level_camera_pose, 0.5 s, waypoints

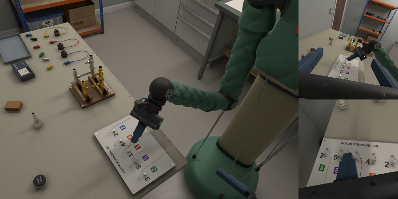R 12 718 442, -41 70 -59, -82 0 57, 0. L 181 514 188, -69 9 72, 71 -5 70, 110. Camera 1684, 7 74 67, 100 -9 0
R503680361459570441418500557000 L545629297431509572571495570110

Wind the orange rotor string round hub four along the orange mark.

R480681363457566439418500557000 L545628297431509572571495570110
